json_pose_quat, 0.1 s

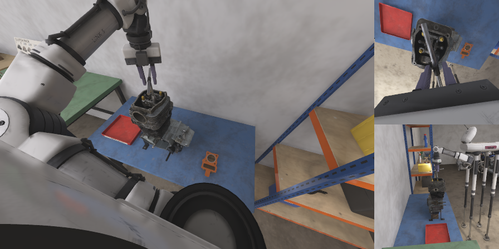R 594 319 537, -1 1 -100, 51 -86 -1, 28. Base. Head 21 50. Camera 242 28 794, 60 23 -77, 36 -93 0
{"arm": {"position": [0.594, 0.319, 0.537], "rotation": [0.005, -0.965, -0.263, 0.001], "gripper": 0.028}, "base": [0.000, 0.000, 0.000], "head": [0.371, 0.872]}

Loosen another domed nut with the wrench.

{"arm": {"position": [0.590, 0.320, 0.561], "gripper": 0.000}, "head": [0.373, 0.871]}
